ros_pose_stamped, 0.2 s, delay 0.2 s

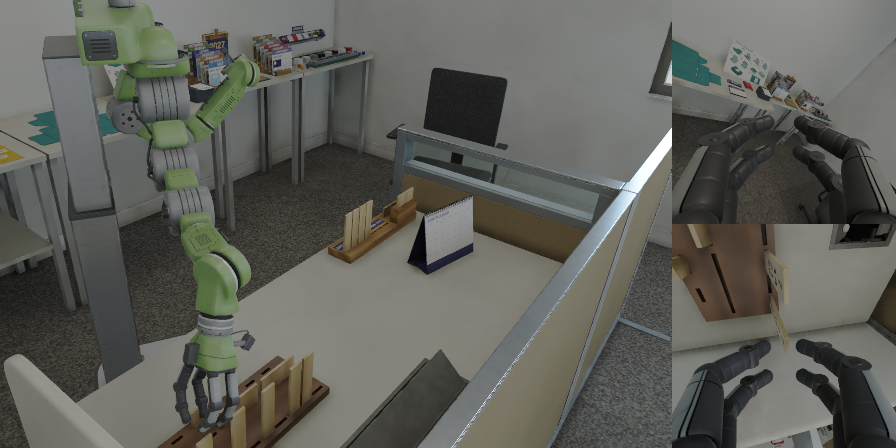R 18 -843 188, -27 -35 -90, 47 -86 19, 25, tips 19 -21 146, 18 21 147, -18 21 147, -18 -21 146. L 422 481 452, 11 98 -15, 82 0 58, 20, tips 19 18 147, 18 -18 147, -18 -18 147, -18 18 147. Base. Camera -61 -1529 939, 36 80 -48, 92 -39 4
right_pose: {position: {x: 0.0181, y: -0.8434, z: 0.1885}, orientation: {x: 0.949, y: 0.222, z: -0.174, w: 0.143}}
right_gripper: {position: 0.0253}
right_thumb: {thumb_x: 0.0186, thumb_y: -0.0208, thumb_z: 0.1463}
right_index: {index_x: 0.0184, index_y: 0.0205, index_z: 0.1466}
right_middle: {middle_x: -0.0184, middle_y: 0.0209, middle_z: 0.1467}
right_ring: {ring_x: -0.0184, ring_y: -0.0207, ring_z: 0.1464}
left_pose: {position: {x: 0.4217, y: 0.4806, z: 0.4517}, orientation: {x: -0.381, y: -0.655, z: -0.597, w: 0.265}}
left_gripper: {position: 0.0199}
left_thumb: {thumb_x: 0.0186, thumb_y: 0.0177, thumb_z: 0.1466}
left_index: {index_x: 0.0184, index_y: -0.0182, index_z: 0.1466}
left_middle: {middle_x: -0.0184, middle_y: -0.0180, middle_z: 0.1469}
left_ring: {ring_x: -0.0184, ring_y: 0.0180, ring_z: 0.1471}
base: {forward: 0.0000, left: 0.0000, turn_left: 0.000}

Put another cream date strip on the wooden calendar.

right_pose: {position: {x: -0.0016, y: -0.8595, z: 0.1787}, orientation: {x: 0.947, y: 0.221, z: -0.176, w: 0.151}}
right_gripper: {position: 0.0255}
right_thumb: {thumb_x: 0.0186, thumb_y: -0.0207, thumb_z: 0.1462}
right_index: {index_x: 0.0184, index_y: 0.0208, index_z: 0.1467}
right_middle: {middle_x: -0.0184, middle_y: 0.0212, middle_z: 0.1468}
right_ring: {ring_x: -0.0184, ring_y: -0.0205, ring_z: 0.1467}
left_pose: {position: {x: 0.4218, y: 0.4806, z: 0.4516}, orientation: {x: -0.382, y: -0.655, z: -0.596, w: 0.265}}
left_gripper: {position: 0.0198}
left_index: {index_x: 0.0184, index_y: -0.0184, index_z: 0.1464}
left_middle: {middle_x: -0.0184, middle_y: -0.0185, middle_z: 0.1473}
left_ring: {ring_x: -0.0184, ring_y: 0.0186, ring_z: 0.1475}
base: {forward: -0.0001, left: -0.0001, turn_left: 0.000}
